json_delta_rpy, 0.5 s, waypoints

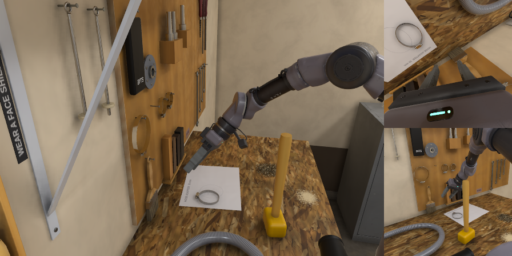R 372 -621 154, 61 -23 -76, 70 61 37, 54. Camera 788 59 636, -48 -78 -39, -85 53 -1

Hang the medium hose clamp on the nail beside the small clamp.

{"arm": {"position": {"x": -50.9, "y": -14.5, "z": -73.2}, "rotation": {"roll": -11.0, "pitch": 19.6, "yaw": 3.4}}}
